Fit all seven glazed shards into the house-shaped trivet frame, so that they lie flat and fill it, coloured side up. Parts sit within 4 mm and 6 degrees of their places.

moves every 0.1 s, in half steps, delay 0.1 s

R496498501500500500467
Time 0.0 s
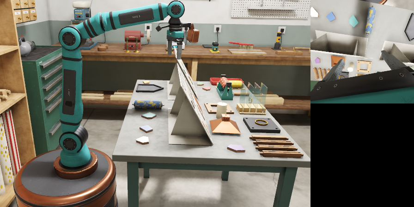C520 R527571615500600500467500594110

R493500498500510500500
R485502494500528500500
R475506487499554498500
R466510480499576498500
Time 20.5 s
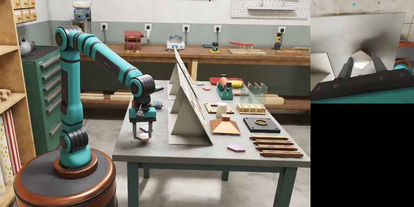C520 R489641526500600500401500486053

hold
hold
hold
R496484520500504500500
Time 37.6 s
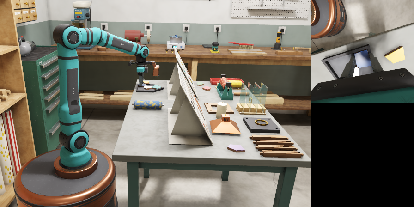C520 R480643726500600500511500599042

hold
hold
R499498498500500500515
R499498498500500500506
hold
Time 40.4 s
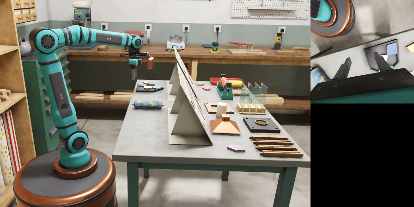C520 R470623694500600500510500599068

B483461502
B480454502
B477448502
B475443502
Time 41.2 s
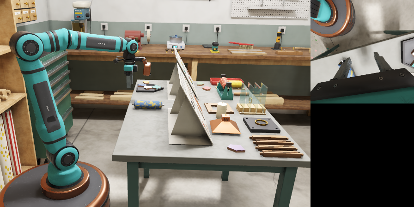C520 R465622650500600500509500600068

B473440502
B475443502
B477448503
B480455502
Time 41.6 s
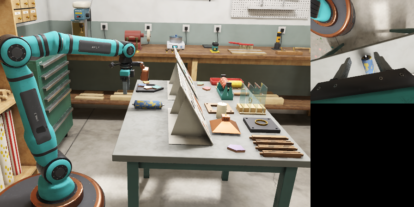C520 R463622622500600500508500600068

B483462502
B486470501
B490478501
B495487500
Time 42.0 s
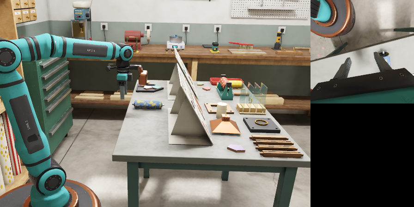C520 R461622604500600500508500600068

B498494501
B498491502
B497480505
B495466507
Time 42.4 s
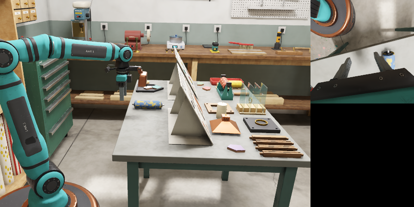C520 R461623600500600500508500600068

B493455510
B491447512
B491441513
B491438513
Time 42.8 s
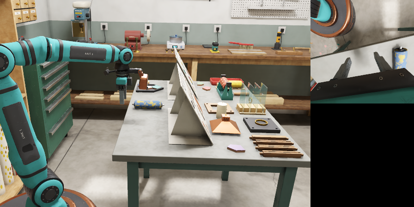C520 R463622584500600500505500600068

B490437514
B490438514
B491443513
B492450511
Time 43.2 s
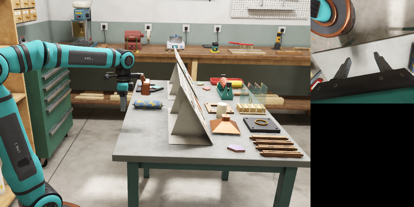C520 R466622562500600500501500600068

B494459508
B495470506
B497483504
hold
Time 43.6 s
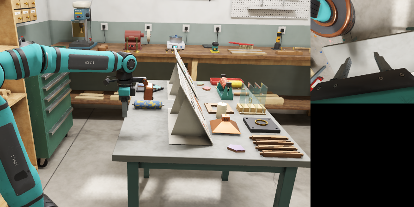C520 R469622546500600500498500600068

hold
hold
hold
R505474496
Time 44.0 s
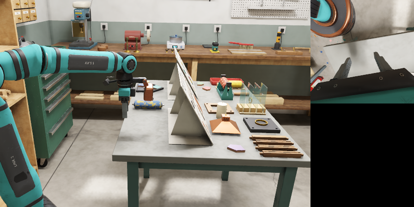C520 R469623545500600500498500600068

R515448495
R527414491500502500500
R534390489
R538370488500502500500
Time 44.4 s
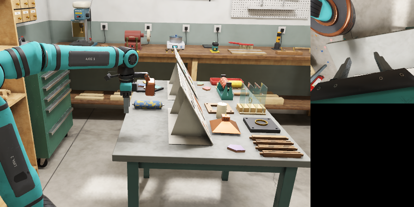C520 R472614545500600500498500600068

R541362489500502500500
R544362488
R550366486500502500500
R567378480500504500500
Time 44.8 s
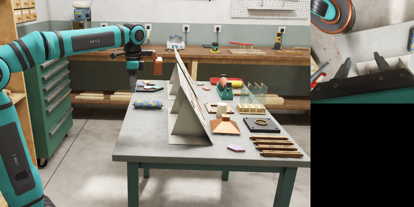C520 R479589543500600500499500600068

R589396475498504501500
R612430470498506501500
R629460464498506501500
R637482462500506500500
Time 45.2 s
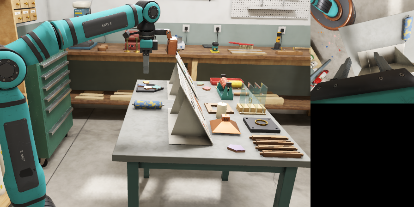C520 R495569539500600500502500600068

R641494460499506498500
R641500460499508498500
R641500460497508499500
R641500460499508498500
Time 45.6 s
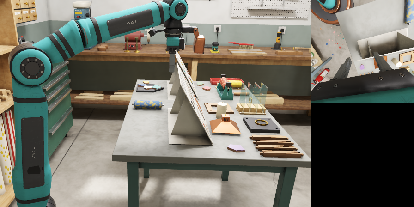C520 R521567532500600501507499600068

R643500462499506498500
R641500462500506500500
R641504462498506501500
R635522462500508500500
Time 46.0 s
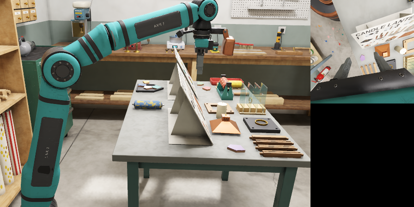C520 R548567525500600501511500599068

R627544465499506498500
R604578470499506498500
R582606480
R556626486
